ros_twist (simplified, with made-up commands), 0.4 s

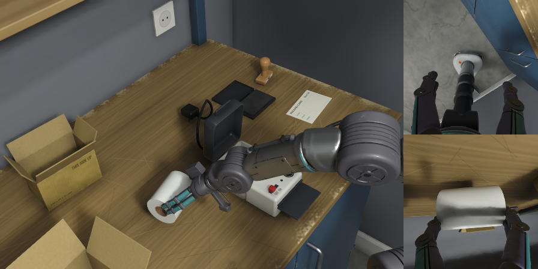R 517 -381 108, 63 -37 -68, 53 85 3, 78, tips 0 -44 97, 8 45 97, -8 46 97. L 276 -19 188, 0 0 -100, 0 -100 0, 83, tips 0 50 96, 8 -49 97, -8 -49 97. Camera 482 213 794, -2 -74 -67, -100 8 -6

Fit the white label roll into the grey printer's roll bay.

right_twist: {linear: {x: -0.148, y: -0.032, z: 0.065}, angular: {x: 0.37, y: 0.48, z: -0.23}}
right_gripper: {position: 0.064}
right_thumb: {thumb_x: 0.000, thumb_y: 0.000, thumb_z: 0.000}
right_index: {index_x: 0.000, index_y: 0.000, index_z: 0.000}
right_middle: {middle_x: 0.000, middle_y: 0.000, middle_z: 0.000}
left_twist: {linear: {x: 0.000, y: 0.000, z: 0.000}, angular: {x: 0.00, y: 0.00, z: 0.00}}
left_gripper: {position: 0.083}
left_thumb: {thumb_x: 0.000, thumb_y: 0.000, thumb_z: 0.000}
left_index: {index_x: 0.000, index_y: 0.000, index_z: 0.000}
left_middle: {middle_x: 0.000, middle_y: 0.000, middle_z: 0.000}
